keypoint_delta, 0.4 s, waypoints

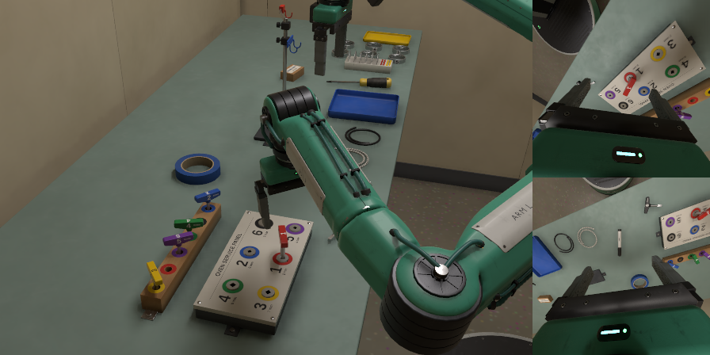R 136 434 1168, 0 100 0, -42 0 -91, 110. L 59 598 844, 9 99 10, -95 12 -28, 110. Camera 760, 0 53 85, 100 0 0

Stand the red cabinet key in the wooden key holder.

R500500500500500500500500500 L483506539474487501486516448
